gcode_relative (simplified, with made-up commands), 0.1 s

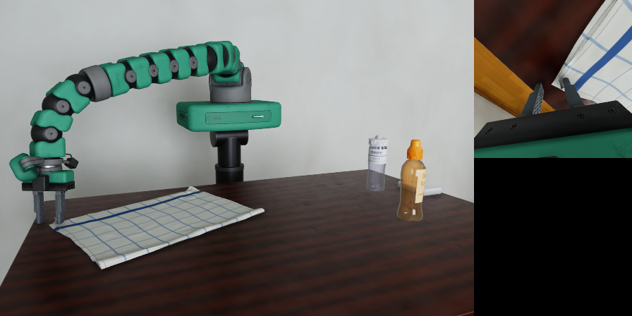R 462 -622 18, 11 -5 -99, 38 93 0, 40. Camera 1467 -467 347, -93 32 -20, 33 95 -1

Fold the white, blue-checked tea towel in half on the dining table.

G91 G1 X-1.0 Y-2.7 Z3.8 A0.0 B0.1 C0.2 S35.6
